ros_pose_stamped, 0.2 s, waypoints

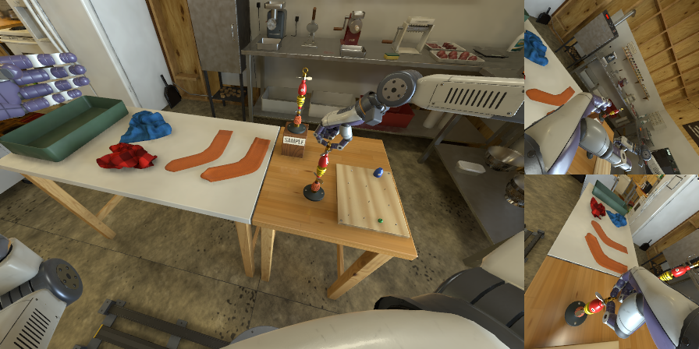R 513 -340 1021, -1 0 -100, 78 63 -1, 1, tips 18 35 105, 19 57 107, 6 44 71, -10 40 63, -21 39 57. L 480 182 1299, -4 -100 7, -98 6 20, 96, tips 15 12 123, 21 -106 124, 4 -106 125, -13 -107 122, -28 -104 102. Camera 127 -22 1387, 66 -19 -73, -27 -96 0
right_pose: {position: {x: 0.5134, y: -0.3400, z: 1.0208}, orientation: {x: -0.432, y: -0.902, z: 0.004, w: 0.003}}
right_gripper: {position: 0.0007}
right_thumb: {thumb_x: 0.0180, thumb_y: 0.0348, thumb_z: 0.1054}
right_index: {index_x: 0.0185, index_y: 0.0575, index_z: 0.1068}
right_middle: {middle_x: 0.0065, middle_y: 0.0435, middle_z: 0.0710}
right_ring: {ring_x: -0.0096, ring_y: 0.0403, ring_z: 0.0631}
right_little: {little_x: -0.0209, little_y: 0.0389, little_z: 0.0566}
left_pose: {position: {x: 0.4796, y: 0.1817, z: 1.2991}, orientation: {x: 0.518, y: -0.442, z: 0.451, w: 0.576}}
left_gripper: {position: 0.0960}
left_thumb: {thumb_x: 0.0150, thumb_y: 0.0120, thumb_z: 0.1231}
left_index: {index_x: 0.0211, index_y: -0.1056, index_z: 0.1242}
left_middle: {middle_x: 0.0040, middle_y: -0.1062, middle_z: 0.1253}
left_ring: {ring_x: -0.0126, ring_y: -0.1069, ring_z: 0.1215}
left_little: {little_x: -0.0282, little_y: -0.1044, little_z: 0.1022}

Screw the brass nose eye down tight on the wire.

right_pose: {position: {x: 0.5133, y: -0.3392, z: 1.0230}, orientation: {x: -0.575, y: -0.818, z: 0.000, w: 0.000}}
right_gripper: {position: 0.0000}
right_thumb: {thumb_x: 0.0184, thumb_y: 0.0394, thumb_z: 0.1035}
right_index: {index_x: 0.0191, index_y: 0.0538, index_z: 0.1047}
right_middle: {middle_x: 0.0065, middle_y: 0.0435, middle_z: 0.0680}
right_ring: {ring_x: -0.0096, ring_y: 0.0404, ring_z: 0.0610}
right_little: {little_x: -0.0202, little_y: 0.0399, little_z: 0.0545}
left_pose: {position: {x: 0.4791, y: 0.1817, z: 1.2993}, orientation: {x: 0.519, y: -0.441, z: 0.453, w: 0.575}}
